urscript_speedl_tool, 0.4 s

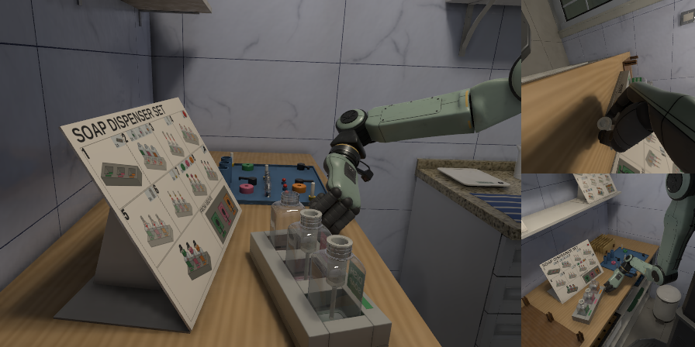R 111 317 668, -63 77 -14, 21 -1 -98, 8, tips 19 37 148, 21 76 150, 8 52 82, -13 49 73. Base. Camera 341, 1 28 96, 100 -4 0

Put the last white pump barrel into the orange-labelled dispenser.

speedl(in_tool([-0.078, 0.000, -0.095, -0.13, 0.16, 0.33]), a=5)
rq_move(255)
set_thumb([0.000, 0.000, 0.000])
set_index([0.002, -0.003, 0.001])
set_middle([0.000, 0.002, -0.003])
set_ring([0.000, 0.001, -0.003])
set_base([0.000, 0.000, 0.000])
